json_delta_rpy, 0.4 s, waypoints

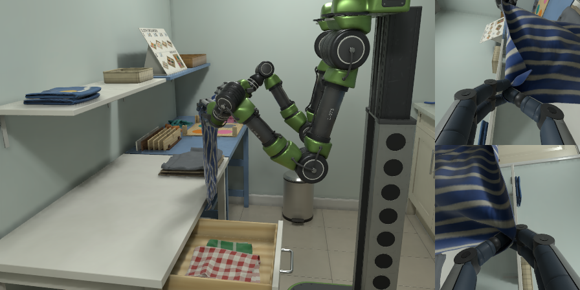R 536 -141 1213, 84 53 -7, 6 4 100, 0, tips 0 -5 145, 12 2 147, -12 3 147. L 555 118 1190, 61 -79 -2, -3 0 -100, 0, tips 0 3 141, 12 -4 144, -12 -5 144. Base. Camera 242 1457 1451, 18 -94 -28, -98 -18 -3

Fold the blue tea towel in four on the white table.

{"right": {"position": {"x": -1.3, "y": 0.0, "z": -9.0}, "rotation": {"roll": -0.1, "pitch": 0.3, "yaw": 0.0}, "thumb": {"thumb_x": 0.0, "thumb_y": 25.5, "thumb_z": -16.0}, "index": {"index_x": 0.0, "index_y": -20.1, "index_z": -11.2}, "middle": {"middle_x": 0.0, "middle_y": -21.6, "middle_z": -11.5}}, "left": {"position": {"x": -1.0, "y": 0.7, "z": -8.8}, "rotation": {"roll": 0.3, "pitch": 0.5, "yaw": -0.5}, "thumb": {"thumb_x": 0.0, "thumb_y": -14.5, "thumb_z": -8.1}, "index": {"index_x": 0.0, "index_y": 13.0, "index_z": -6.9}, "middle": {"middle_x": 0.0, "middle_y": 12.8, "middle_z": -6.6}}, "base": {"forward": 0.0, "left": -0.2, "turn_left": 0.0}}
